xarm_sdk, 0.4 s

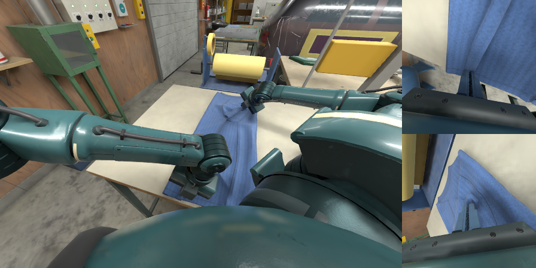R 427 -593 860, 58 -37 -73, -79 -5 -61, 4. L 250 -108 843, 22 28 -93, -78 -52 -34, 4. Base. Head -38 45. Camera 93 -50 1247, 56 -43 -71, -61 -79 0
right.set_servo_cartesian([426.9, -593.2, 859.5, -140.1, -18.8, -101.7])
right.set_gripper_position(30)
left.set_servo_cartesian([250.3, -107.5, 843.1, -159.9, 5.6, -54.1])
left.set_gripper_position(27)
base.move(0.0, 0.0, 0.0)
head.move(-37.9, 44.9)

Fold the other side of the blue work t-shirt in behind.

right.set_servo_cartesian([430.5, -592.0, 865.7, -140.8, -19.0, -100.5])
right.set_gripper_position(42)
left.set_servo_cartesian([251.0, -106.7, 845.1, -159.9, 5.6, -54.1])
left.set_gripper_position(38)
